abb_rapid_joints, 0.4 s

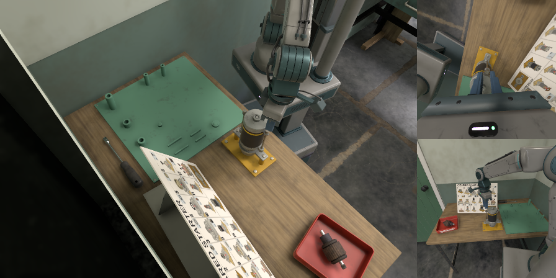R joints -49 12 5 99 -1 69 108, 332 367 216, 0 0 -100, 80 60 0, 16. Torso joints 424. Camera 701 711 910, -24 -46 -86, -90 44 1
MoveAbsJ [-49.2,12.2,5.1,98.8,-1.4,69.1,108.1], vmax, fine, tool0;
g_MoveTo 16.0;
Set_torso [423.8];

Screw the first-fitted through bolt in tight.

MoveAbsJ [-49.1,13.7,5.3,101.2,-1.2,65.2,107.4], vmax, fine, tool0;
